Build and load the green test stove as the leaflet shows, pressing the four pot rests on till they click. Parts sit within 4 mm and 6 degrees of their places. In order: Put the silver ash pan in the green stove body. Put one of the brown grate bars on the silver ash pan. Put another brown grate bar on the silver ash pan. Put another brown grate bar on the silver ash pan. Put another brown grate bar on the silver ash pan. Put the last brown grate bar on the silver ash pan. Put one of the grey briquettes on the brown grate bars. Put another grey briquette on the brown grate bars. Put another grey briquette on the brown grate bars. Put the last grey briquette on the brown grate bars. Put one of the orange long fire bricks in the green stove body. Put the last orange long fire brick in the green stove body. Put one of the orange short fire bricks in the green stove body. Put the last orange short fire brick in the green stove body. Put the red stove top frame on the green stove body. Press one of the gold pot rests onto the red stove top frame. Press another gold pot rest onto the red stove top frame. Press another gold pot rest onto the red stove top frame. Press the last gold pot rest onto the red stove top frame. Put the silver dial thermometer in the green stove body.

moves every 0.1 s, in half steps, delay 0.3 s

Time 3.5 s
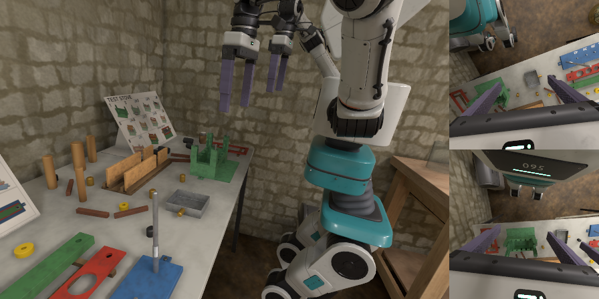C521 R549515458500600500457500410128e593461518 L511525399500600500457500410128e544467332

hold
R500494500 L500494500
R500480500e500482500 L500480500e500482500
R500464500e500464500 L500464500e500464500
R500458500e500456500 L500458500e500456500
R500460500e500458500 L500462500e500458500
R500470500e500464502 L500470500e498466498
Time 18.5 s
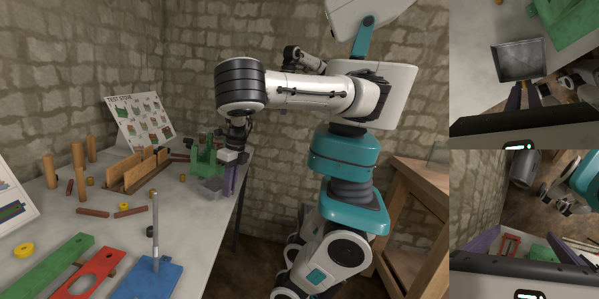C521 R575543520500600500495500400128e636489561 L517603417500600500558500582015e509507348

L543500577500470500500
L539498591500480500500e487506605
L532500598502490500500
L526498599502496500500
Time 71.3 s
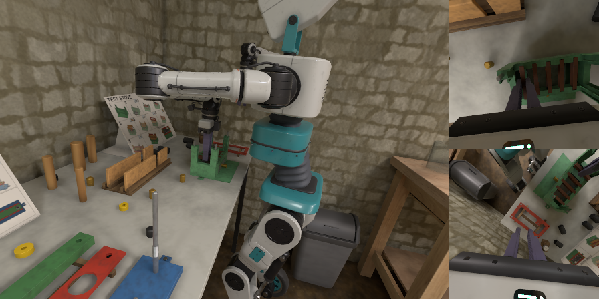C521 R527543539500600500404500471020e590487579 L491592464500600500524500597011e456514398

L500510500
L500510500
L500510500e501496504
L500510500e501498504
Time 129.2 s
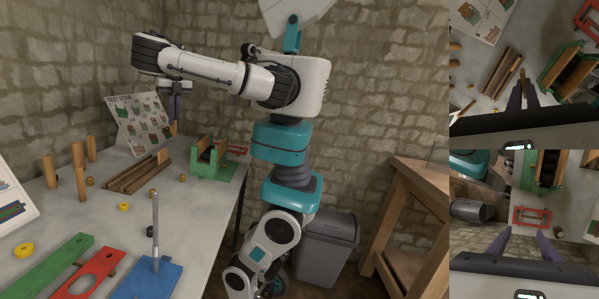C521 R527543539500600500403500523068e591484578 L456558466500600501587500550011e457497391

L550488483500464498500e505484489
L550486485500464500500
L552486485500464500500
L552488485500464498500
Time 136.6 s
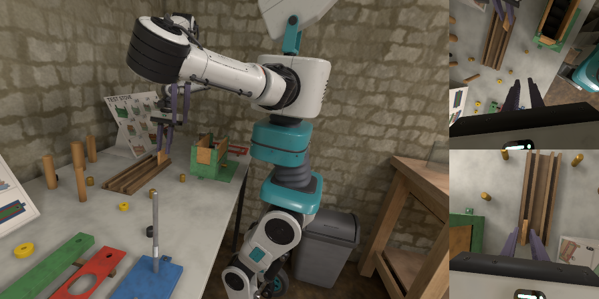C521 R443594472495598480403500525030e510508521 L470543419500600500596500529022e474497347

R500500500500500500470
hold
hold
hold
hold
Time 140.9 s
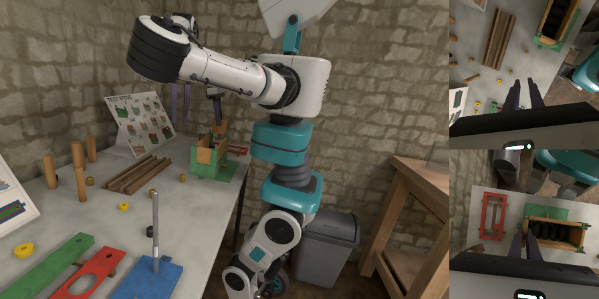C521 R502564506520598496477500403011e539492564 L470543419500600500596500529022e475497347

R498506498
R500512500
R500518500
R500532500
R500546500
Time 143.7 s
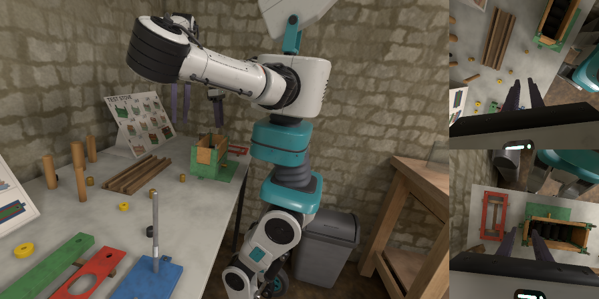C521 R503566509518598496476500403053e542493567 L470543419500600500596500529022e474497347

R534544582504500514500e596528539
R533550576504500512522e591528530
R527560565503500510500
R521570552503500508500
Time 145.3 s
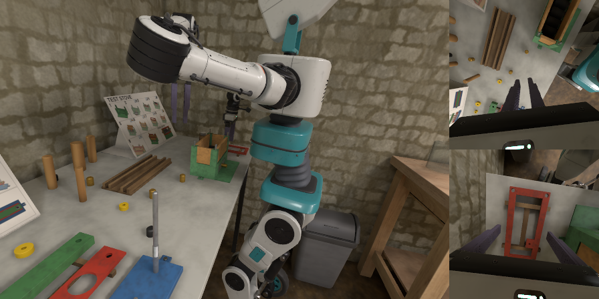C521 R516599542500600500476500403127e576509582 L470543419500600500596500529022e474497347

R500516500500498500500
R500506500
hold
R500500500500500500460
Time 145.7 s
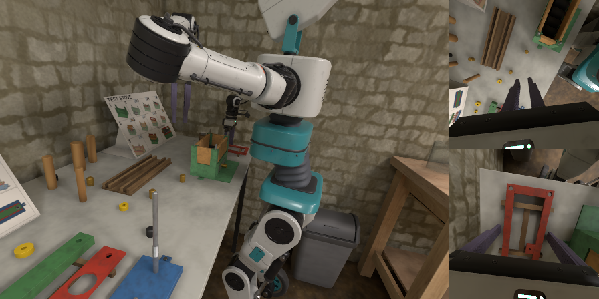C521 R516606541500600500477500403127e574512581 L470543419500600500596500529022e474497347

R500500500500500500460
R500500500500500500460
hold
R500498500500500500460
R500498500500500500490
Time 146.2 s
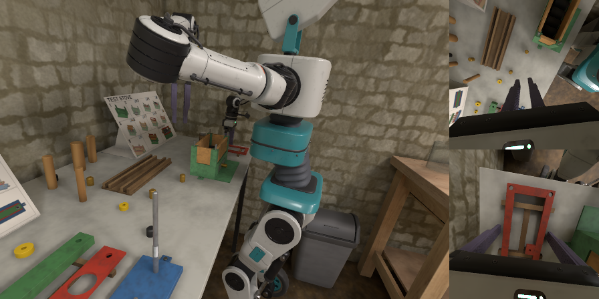C521 R516607541500600500477500403127e574512581 L470543419500600500596500529022e474497347

R500498500500500500490
R500498500500500500490
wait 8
R500470500
R500440500e508472503
R498412498e516462502
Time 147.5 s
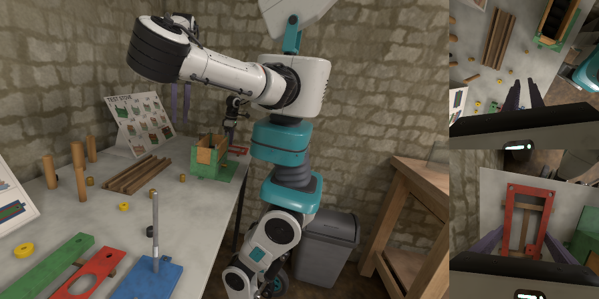C521 R516607541500600500477500403108e574512581 L470543419500600500596500529022e474497347

R497394496500502500500e514462500
R494390487500510500500e506462499
R490400475500520500500e492462497
R486422462500528500500e471468492
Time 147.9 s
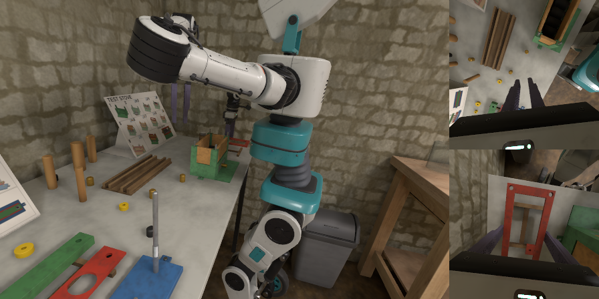C521 R516593541500600500477500403108e576507582 L470544419500600500596500529022e474497347

R483442454500532500500e460472489
R483460450500534500500e456474488
R483468450500536502500
R483474450500536502500
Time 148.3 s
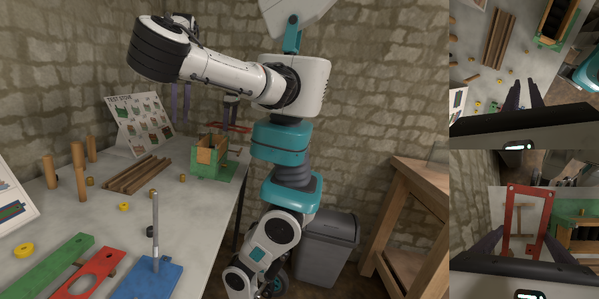C521 R514574535500600500460500408108e574499581 L470544419500600500596500529022e474496347

R483478450500536500500
R481482450498536500500
R481484450498536500500
R483484450500538500500
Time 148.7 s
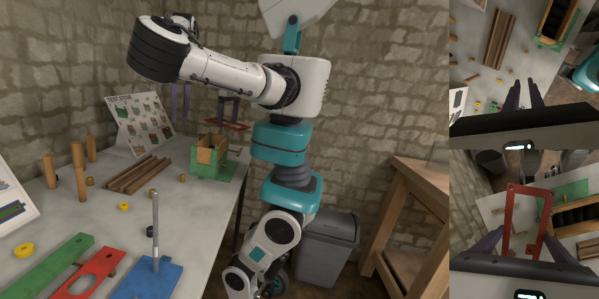C521 R511568525500600501439500421108e564494578 L470543419500600500596500529022e474497347

R483484450500538502500
R481482450500536502500
R483482452498536500500e459476467
R485484450498536500500e461476467
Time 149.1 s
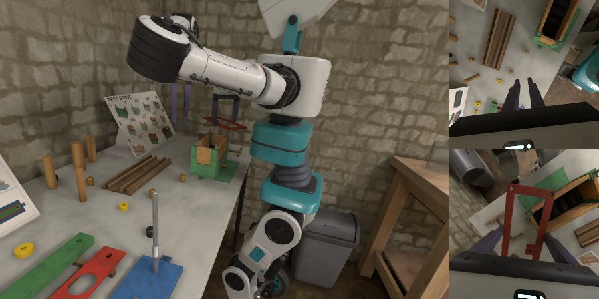C521 R506565513501600501417501445108e553491573 L470543419500600500596500529022e474497347

R483484450500536500500e461480467
R483484450500536500500e463482465
R483484452500536502500e466480462
R483484452500536502500e468480462
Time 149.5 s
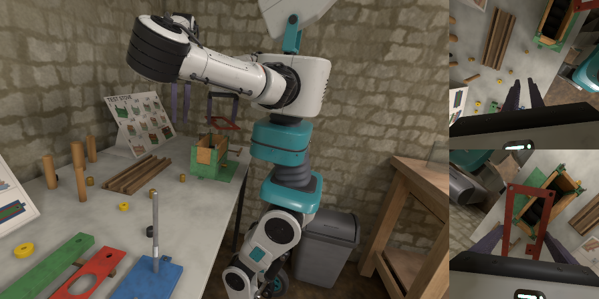C521 R503562503500600500406500467108e543486566 L470543419500600500596500529022e474496347

R483486450498536500500e468482460
R483492450498536500500
R483502452500534500500
R487520463500526500500
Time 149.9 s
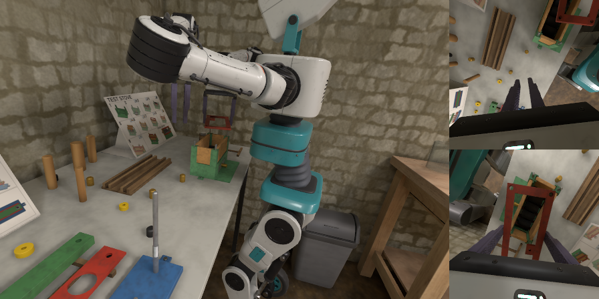C521 R499559491500600500400500499108e535482557 L470543419500600500596500529022e474497347

R493538477500516502500
R497546490
R500542498500502500500
R502524500
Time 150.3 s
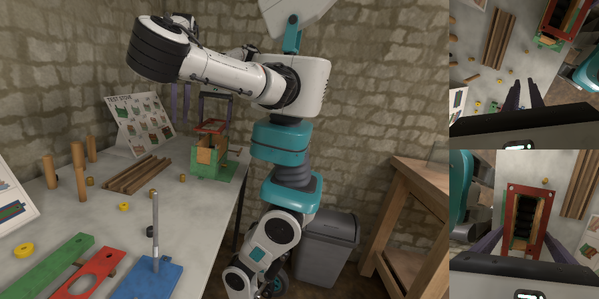C521 R495562482500600500402500522108e528481549 L470544419500600500596500529022e474496347

hold
hold
hold
R500496502
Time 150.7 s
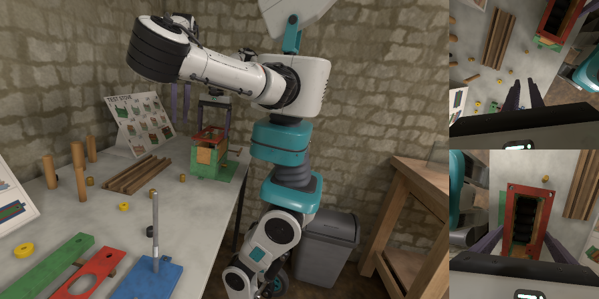C521 R495570481500600500403500524108e525485547 L470544419500600500596500529022e474496347

R500500500500498500500
R502504500
R502506500500498500500
R500506500
R500506500
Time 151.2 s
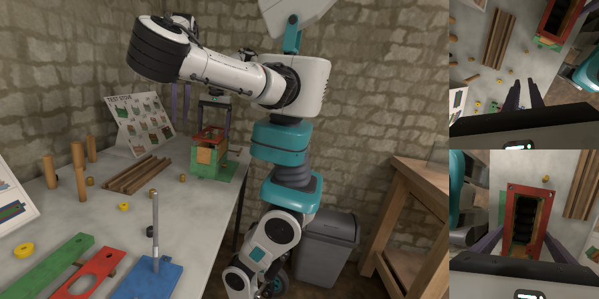C521 R495571481500600500403500523108e525485547 L470543419500600500596500529022e474496347

R500506500
R500508498
R500508498
R500506500
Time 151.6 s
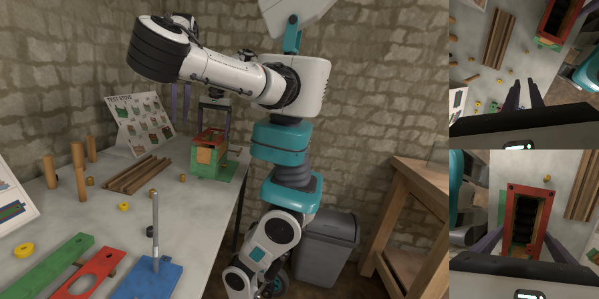C521 R495573481500600500403500522108e525486547 L470543419500600500596500529022e474496347

R500506500
R502508500
R502506500
hold
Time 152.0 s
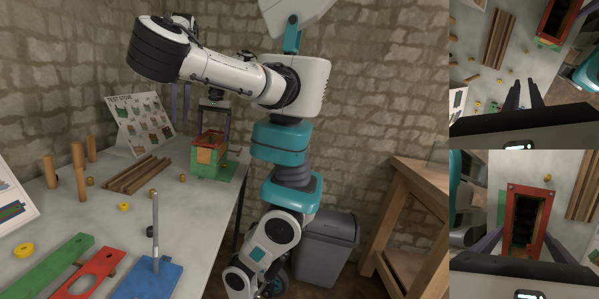C521 R495575481500600500403500522108e524488547 L470543419500600500596500529022e474496347

hold
hold
R500498500500500500514
hold
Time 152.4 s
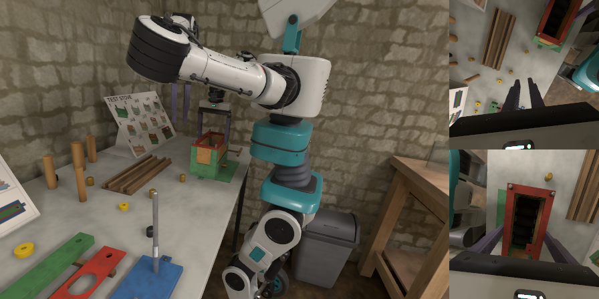C521 R495577481500600500403500522108e524489547 L470543419500600500596500529022e474496347

R500498500
hold
hold
hold
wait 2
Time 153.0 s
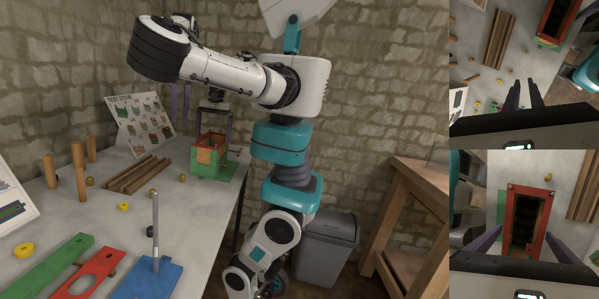C521 R495577481500600500403500522122e524489547 L470543419500600500596500529022e474496347

hold
hold
R500502500
hold
R500502500
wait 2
R500476500 L500500500500500500518
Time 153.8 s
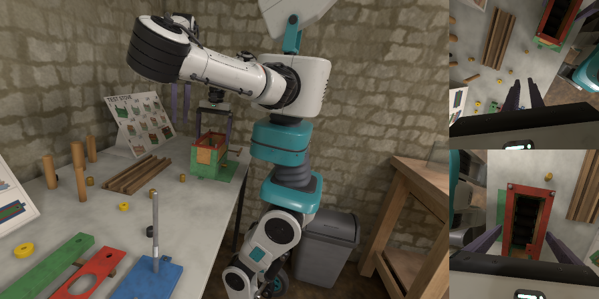C521 R495577481500600500403500522122e524489547 L470543419500600500596500529022e474496347

R500454502e512470502
R505446509500504500500
R511448519500510500500
R522456539500520500500
R532466558500530500500
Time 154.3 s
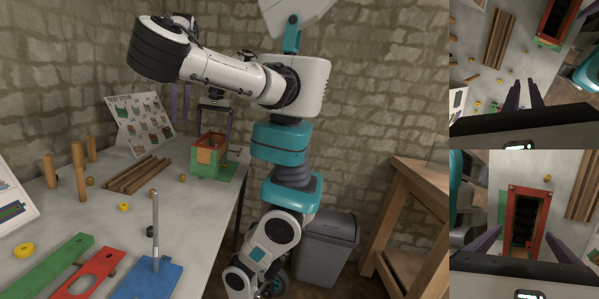C521 R495572481500600500403500522122e525486547 L470544419500600500596500529022e474497347

R537472565500534500500
R538474567500536500500
R538474567500536498500
R538474567502534498500e573488544
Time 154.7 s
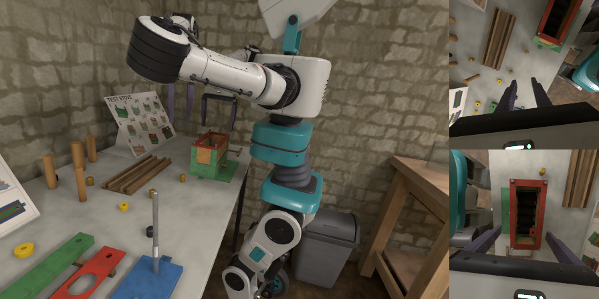C521 R500563489500600500407500536122e534480555 L470544419500600500596500529040e475497347

R538474567502534498500e574490538
R536474566502534500500e576498538
R538474567500534500500e579506533
R538474567500534498500e581508529
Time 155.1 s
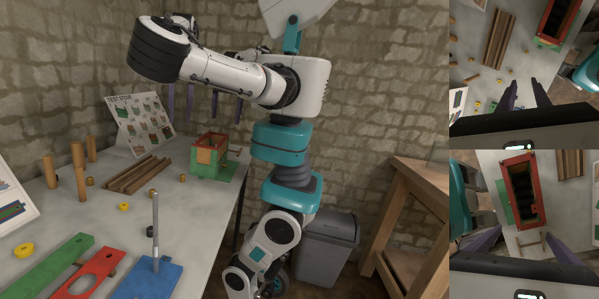C521 R508557504499600500420500560122e550478566 L470543419500600500596500529040e475497347

R538474567502534498500
R536474568502534498500
R536474568502534500500
R535476564502534500500
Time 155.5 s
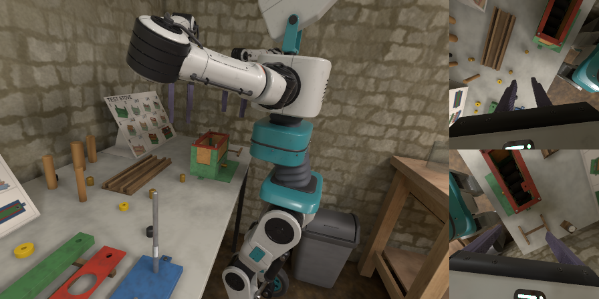C521 R517551519499600499439500579122e568479574 L470544419500600500596500529040e475497347

R530480552500528498500
R521486537500520498500 L500500500
R511492521502510500500
hold
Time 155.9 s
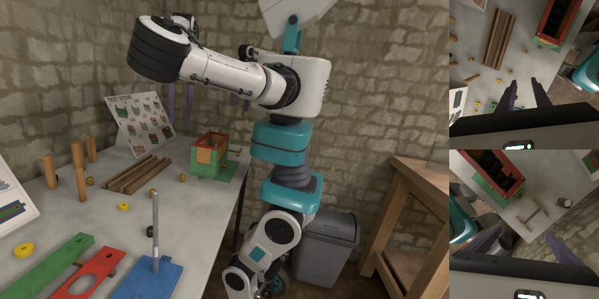C521 R525545534499600500462500592122e585485578 L470543419500600500596500529040e475497347

hold
hold
B500500501
B502500510
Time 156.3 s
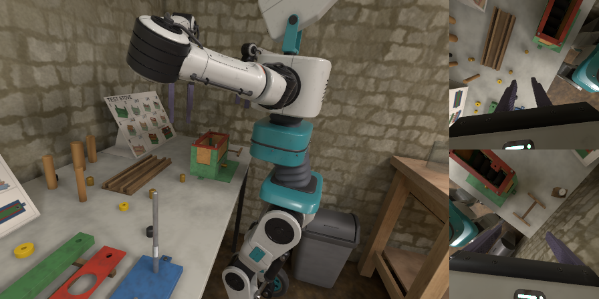C521 R528543539499600500471500596122e591487579 L470543419500600500596500529040e474497347

B505500527
R496500499 B509500544
B511501556
L500500498 B512501560
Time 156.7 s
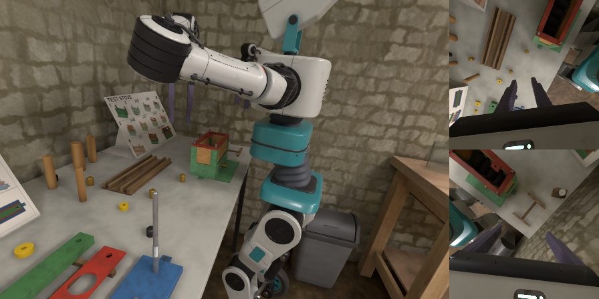C521 R527543539500600500469500595122e589487579 L471543418500600500595500530040e475497346

B511500556
B509500545
B505500529
B502500511
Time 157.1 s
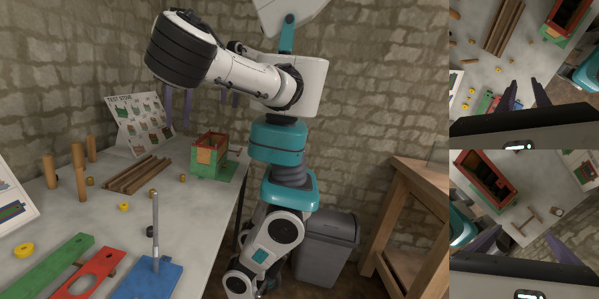C521 R507543532500600500455500589122e563487582 L472543404500600500590500544040e488497334

R502500502 L500500502
hold
hold
hold
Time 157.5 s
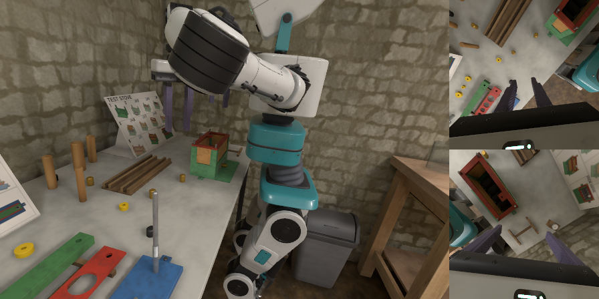C521 R497543526500600500446500584122e547487582 L473544396500600500585500553040e497497327

hold
hold
L493508477498504498500
L487516449495508497500
L481522426494512497500
